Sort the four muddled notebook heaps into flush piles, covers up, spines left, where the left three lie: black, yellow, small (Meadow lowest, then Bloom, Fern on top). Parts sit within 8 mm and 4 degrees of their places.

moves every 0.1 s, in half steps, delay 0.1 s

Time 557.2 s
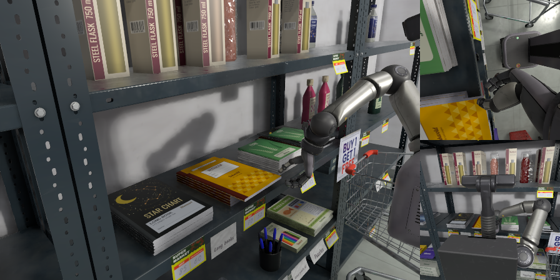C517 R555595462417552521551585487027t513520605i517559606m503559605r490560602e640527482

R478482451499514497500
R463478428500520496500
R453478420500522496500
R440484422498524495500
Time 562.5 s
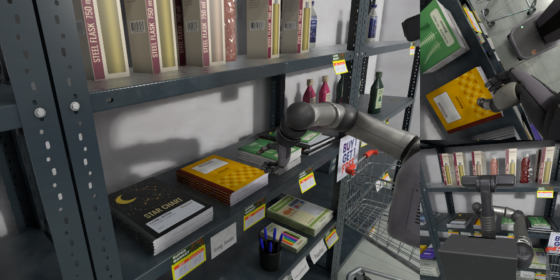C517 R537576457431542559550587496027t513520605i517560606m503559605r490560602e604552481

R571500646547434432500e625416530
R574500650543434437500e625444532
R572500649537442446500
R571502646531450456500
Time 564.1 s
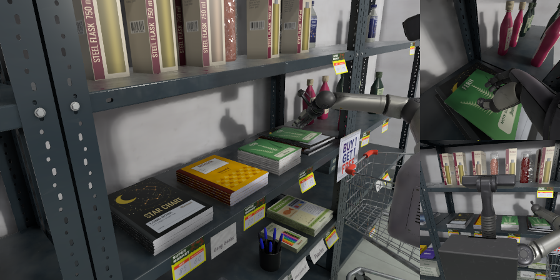C517 R591582564436571530553513584027t513520605i517560606m503559605r490560602e673557497

R538512581506492496500
R525514554
R513518528503498499500
R504526512
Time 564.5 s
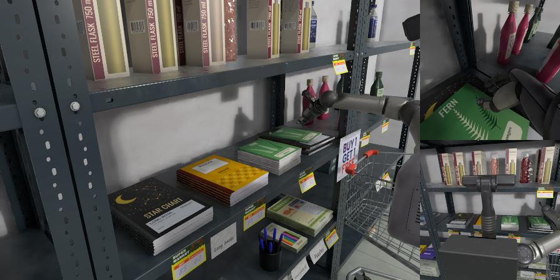C517 R599585580437572529549508587027t513520605i517560606m503559605r490560602e673559498

R499528502
R499526497
R499516497
hold
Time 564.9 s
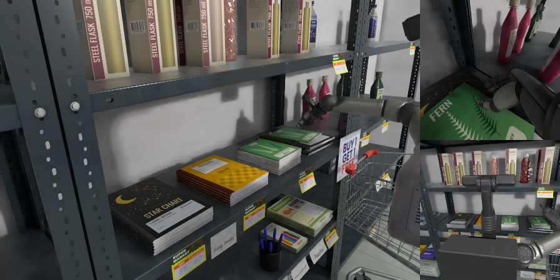C517 R600589582437572529549508587027t513520605i517560606m503559605r490560602e673560498

hold
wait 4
R497496497
hold
hold
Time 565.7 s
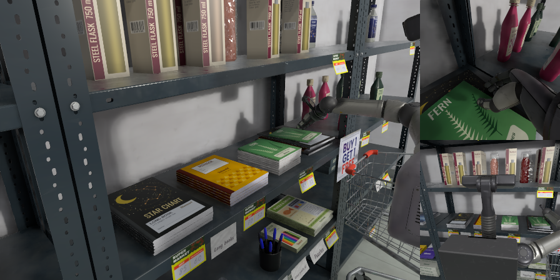C517 R600590582437572529549508587027t513520605i517560606m503559605r490560602e673561498

hold
hold
R490498486
R480498473
R466498455
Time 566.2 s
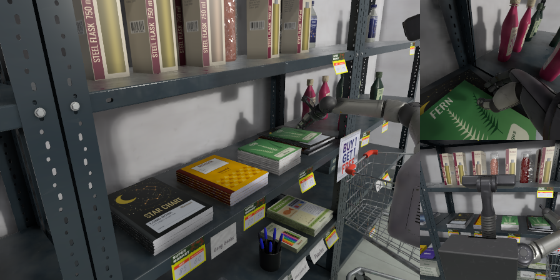C517 R599590581437572529549508587027t513520605i517560606m503559605r490560602e673561498

R456498445
R458498446
R466498455
R478498473
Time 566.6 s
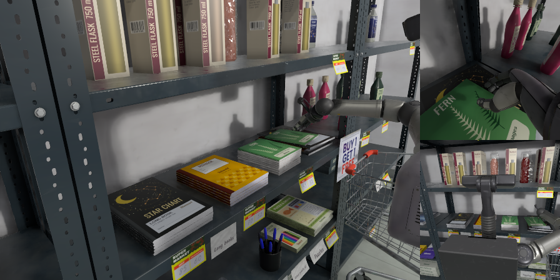C517 R593590574437572529549507587027t513520605i517560606m503559605r490560602e672560498

R489494485
R498476495
R494456498500498500500
R470460501500484500500e482494504
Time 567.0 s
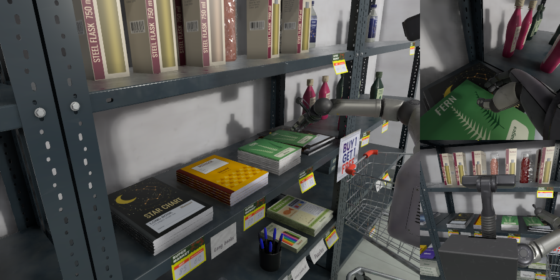C517 R590588571437572529549508587027t513520605i517560606m503559605r490560602e671559498

R435476501500468500500
R390494502500446500500
R360498503500432500500
R361498501502434501500
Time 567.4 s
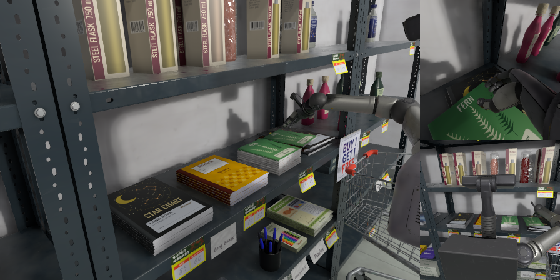C517 R578585571432572515529508595027t513520605i517560606m503559605r490560602e666557500

R384500501502444501500
R430510499502466501500
R467520498
R491526496
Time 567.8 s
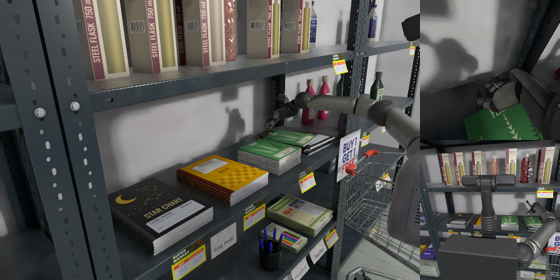C517 R560586571431572494500508600027t513520605i517560606m503559605r490560602e649559502

R500526496
R511518489
R525508479
R546500462
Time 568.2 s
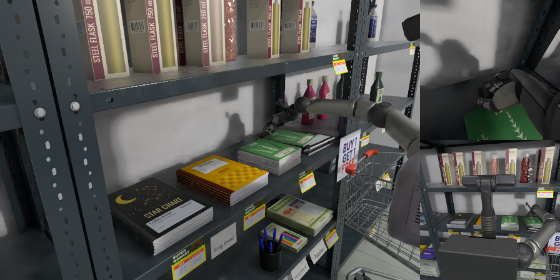C517 R559590570431572494499508600027t513520605i517560606m503559605r490560602e649560502

R562498448
R572498439
R570498439
R560498448500498500500
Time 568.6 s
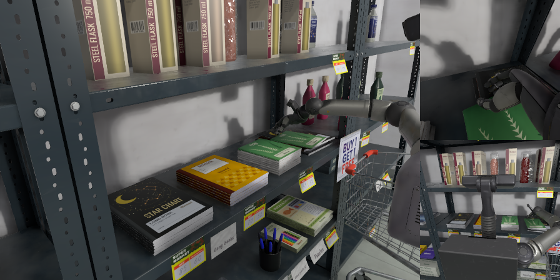C517 R568590563431572494499507600027t513520605i517560606m503559605r490560602e663560501

R545498459
R526498476
R511494487
R501476496
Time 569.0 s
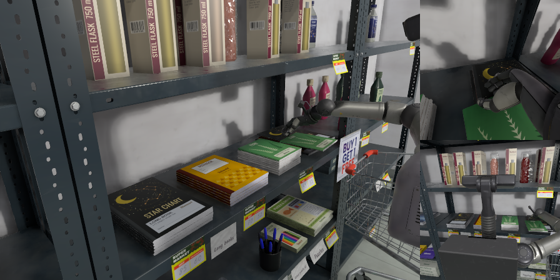C517 R577590556431572494498507600027t513520605i517560606m503559605r490560602e674562498

R501456496497504501500
R514454490489520502500
R536466479477540504500
R565482464458570510500
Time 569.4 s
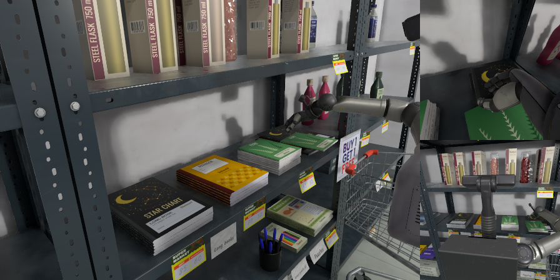C517 R579584555430571495504511599027t513520605i517560606m503559605r490560602e675560498

R590488455443596515500
R606492446432614522500
R611494443428618526500
R612500441428618533500
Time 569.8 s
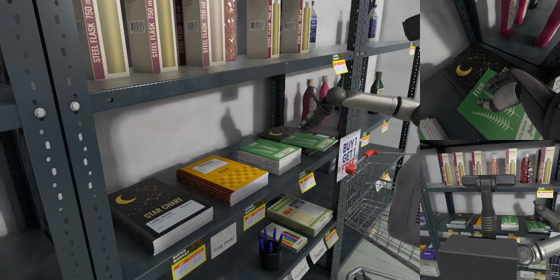C517 R594582548425565513551544574027t513520605i517560606m503559605r490560602e681560495

R610504441430616540500
R610510441431614547500
R605514441434608550500
R589518450445590545500
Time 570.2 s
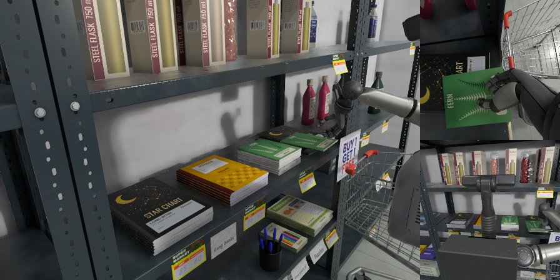C517 R613583539428556540563577506027t513520605i517560606m503559605r490560602e690566491

R568522461459568536500
R538534478477540521500
R514544490
R501552498
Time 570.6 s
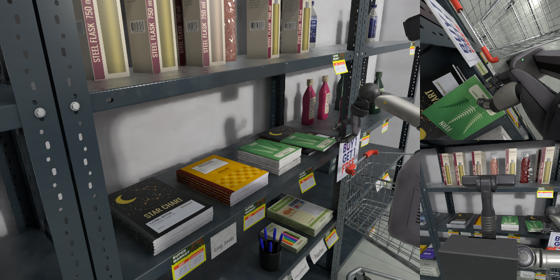C517 R624587533435553554541585467027t513520605i517560606m503559605r490560602e698577486

R496552500
R498536499
R498518499
hold
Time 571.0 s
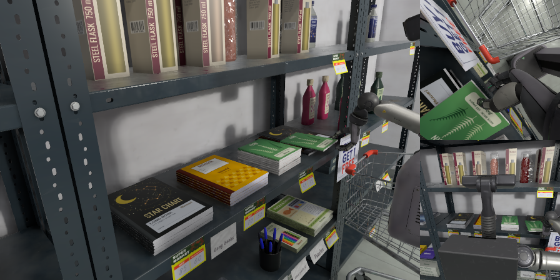C517 R624595533435553554541585466027t513520605i517560606m503559605r490560602e700581484

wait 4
R498498499
hold
hold
B496503500
B487512500
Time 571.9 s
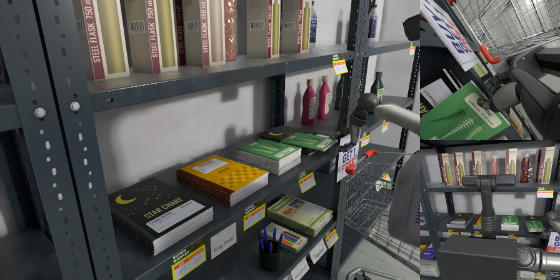C517 R624595533435553554541585466027t513520605i517560606m503559605r490560602e700581484

R500498496500500500500 B476522501
B470527501
B473525501
B483516501
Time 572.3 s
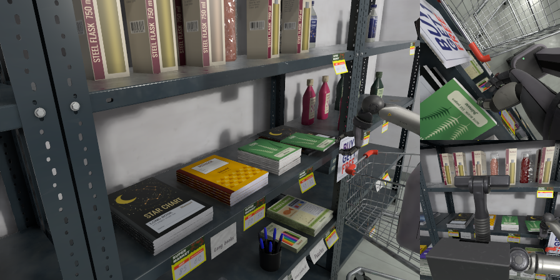C517 R624596525435553554541585466027t513520605i517560606m503559605r490560602e700581473

R499504508
hold
hold
hold
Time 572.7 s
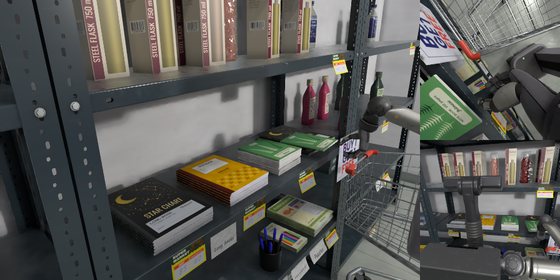C517 R624596516435553554541585466027t513520605i517560606m503559605r490560602e700581467

hold
hold
hold
R506500519500502500500
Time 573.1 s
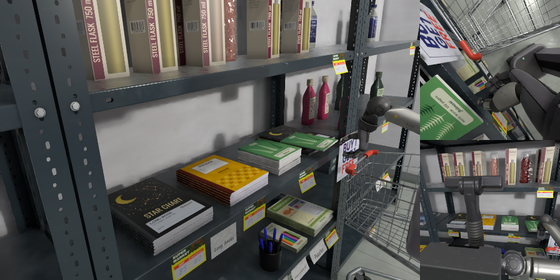C517 R624595516435553554541585466027t513520605i517560606m503559605r490560602e700581467

R509498540500504500500
R497498571500506500500
R480498588500506500500
R478500571
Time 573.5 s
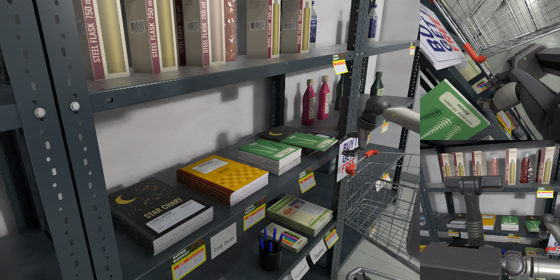C517 R625595522435553555540585465027t513520605i517560606m503559605r490560602e699579468

R486500537
R496498511502502501500
hold
hold
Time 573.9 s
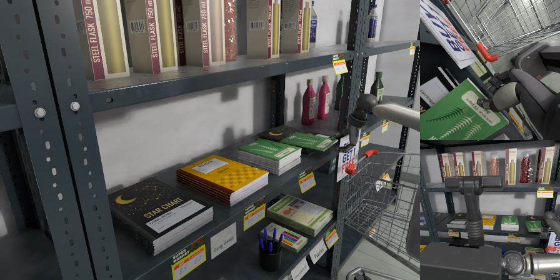C517 R622596532436553556540585465027t513520605i517560606m503559605r490560602e695573472

R490498505
R480500514
R471500521
R467498526
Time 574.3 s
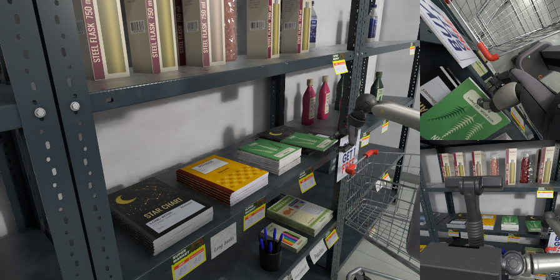C517 R621595533437553557539585465027t513520605i517560606m503559605r490560602e694572472

R470498523
R476496519502500501500
R488492508511500511500
R498486499522500526500
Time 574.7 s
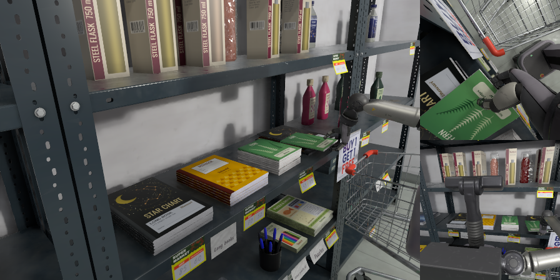C517 R616596537437553557539585465027t513520605i517560606m503559605r490560602e690567475

R508478490537500544500
R511472487548500554500
R511470487546500554500
R509472488539500544500t500504500i500494500m500495500r500495500
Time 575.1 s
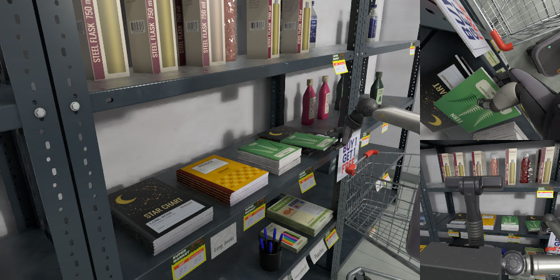C517 R616593537430533563525594478027t513520605i517560606m503559605r490560602e698577469

R505482493524500528500t500505500
R501492496512500513500t500505500i500493500m500494500r500495500
Rt500504500i500498500m500494500r500495500
Rt500504500m500494500r500495500
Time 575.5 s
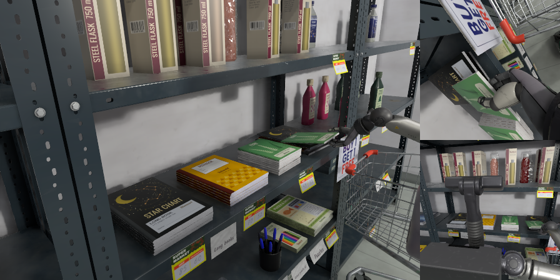C517 R618588536426501567501600499019t513524605i517555606m503555606r490555602e703587463

Rt500504500m500499499r500495500
Rt500505500r500494500
Rt499505500i500500499r500494500
Rt499505500r500500499
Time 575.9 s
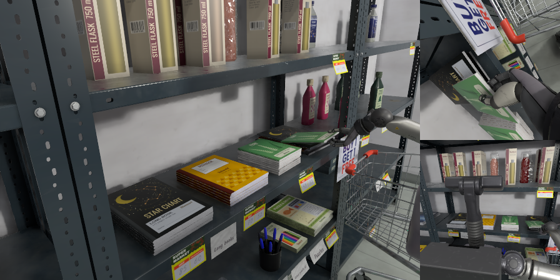C517 R618588536426500567500600500012t513528605i518554606m503552605r489550603e703587462

Rt500505500
Rt501505498i500496499m501499500r500499499
Rt501512495i500491498m501496499
Rt502519491i500487496m501494498r501497499
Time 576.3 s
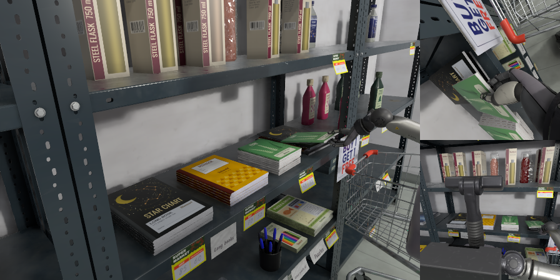C517 R618588536426501567500600500007t513533605i518553605m503553605r489551602e703587463

Rt502520491m500494498r501495498
hold
Rr500496499
hold
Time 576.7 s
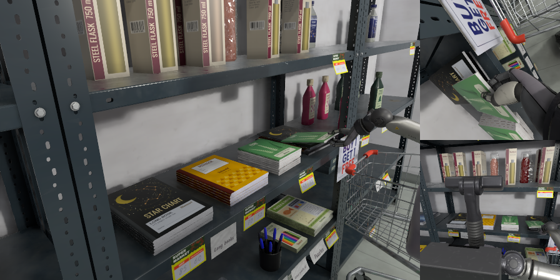C517 R618588536426501567501600500003t513535604i518550604m504551604r490550602e703587463

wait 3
R499492497501500503500
R499470497507500509500
R501444496513500516500
R502422494519500522500
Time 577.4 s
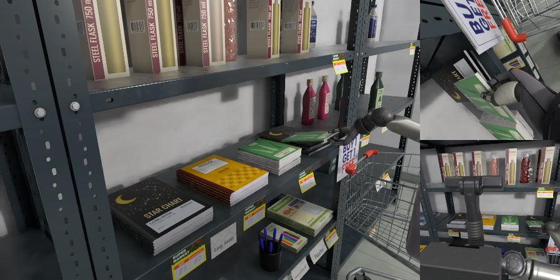C517 R618585536426497567498600502003t513535604i518550604m503551604r489550602e703588462

R504416495521500523500
R501438496517500517500
R501466498509500510500
hold
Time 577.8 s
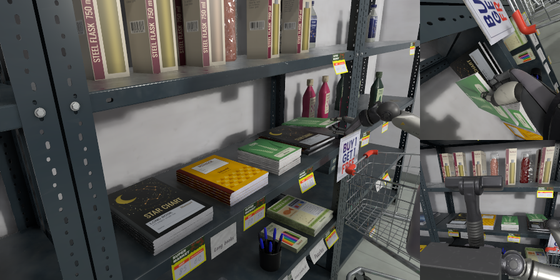C517 R618573535427483566487599512003t513535604i518550604m503551604r489549602e704589461

hold
hold
R467498485
R435498469500502500500
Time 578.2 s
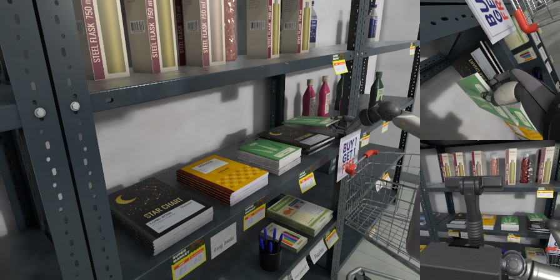C517 R618572535427481566486598513003t513535604i518550604m503551604r489549602e704590461

R403498451
R395500439500504500500
R403500429
R414500423
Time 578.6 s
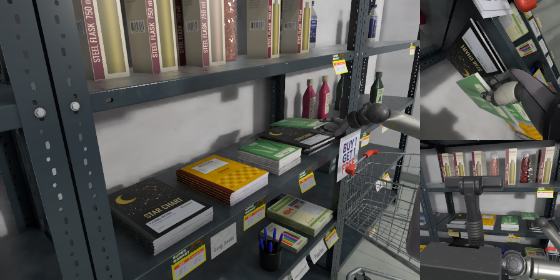C517 R603572528428481567486598513003t513535604i518550604m503551604r489549602e701582466

R422498417501502503500
R426498412
R431498399500504500500
R438498387
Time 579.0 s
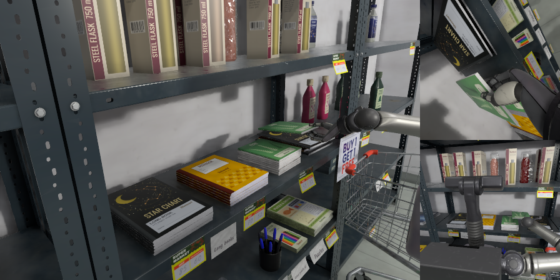C517 R591572516429480568486598514003t513535604i518550604m503551604r489549602e694572472

R448498387500504500500
R463502401498502499500
R477514436491502495500
R488528470486500486500
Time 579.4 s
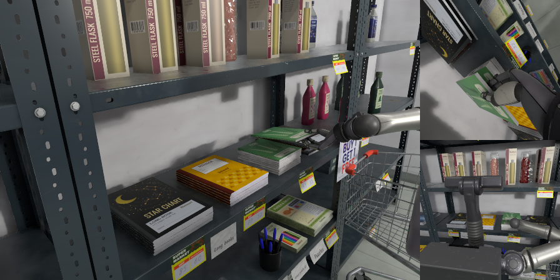C517 R581572497430481569487598514003t513535604i518550604m503551604r489549602e684560476

R494540493480500480500
R496542500478500479500t502519491i499489496r501496498
R497530501484500485500
R498514499492500493500t502514494i499492498m500497499r500497499
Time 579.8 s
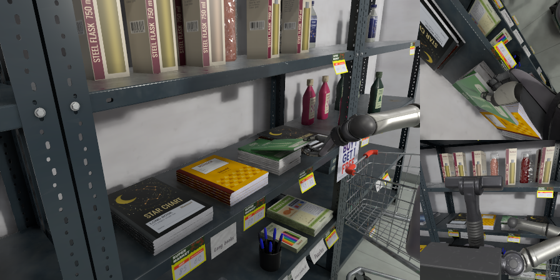C517 R580580494429498571498600502003t513535604i518550604m503551604r490549602e680556477

Rt500505498i500497499m500499499r500499500
Rt500499500i500501500m500501500r500501500
R498498499t500498500i500503500m500502500r500502500
Rt500497500i500504500m500504500r500503500
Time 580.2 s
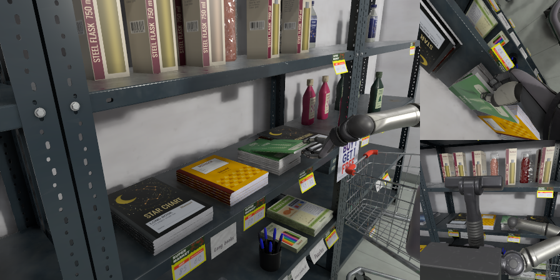C517 R580581494429500571500600500006t513533604i518551605m503552604r490551603e680556477

Rt500496500i500504500m500504500r500504500
Rt500489500i500508500m500508500r500506499
Rt500489500i500508500r500507499
Rr500508499
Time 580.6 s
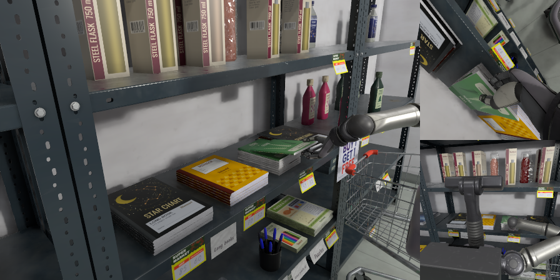C517 R580581494429500571500600500019t513526604i518558605m503558605r489557602e680556478

Ri499502500
Ri499498501m500501501r500502500
Rr500498501
R498500499499500497500i500498500
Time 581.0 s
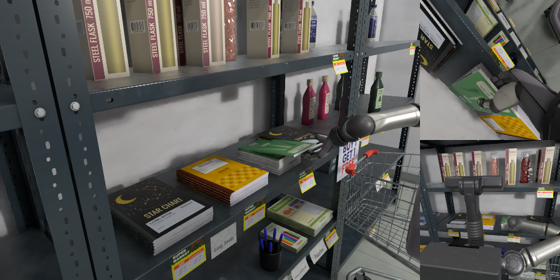C517 R580581494429500571500600500029t513520604i518562605m503562605r489563602e680556477

R498502499495500492500r500497500
R496506500487500484500m500497500
R495512502474500473500
R492518505465500463500i500499500e462474505
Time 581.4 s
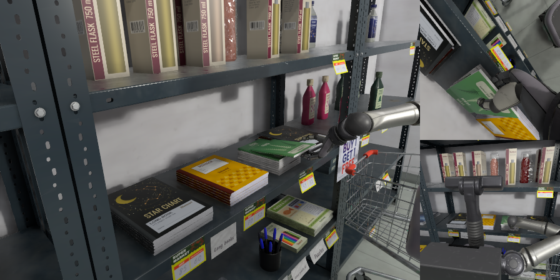C517 R579582494429505571504600496028t513520604i518561605m503561606r489560602e679554478

R491520507459500457500
R489520507457500456500
R490516505463500463500
R493512502472500472500
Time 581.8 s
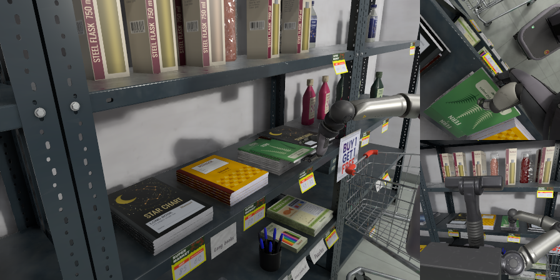C517 R578587496436541565529591471027t513520604i518560605m503559606r489560602e671549478

R500508496
R509504488494500493500
R518500479
R525498473
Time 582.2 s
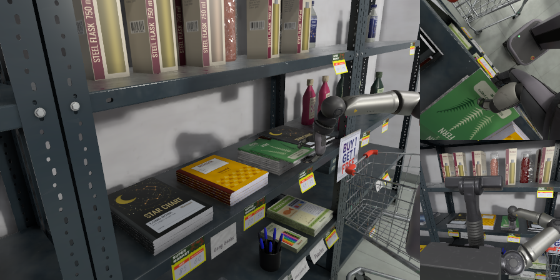C517 R578589495440553560537585463027t513520604i518560605m503559606r489560602e666547479

R527498474
R521498478
R514500486
R505500491
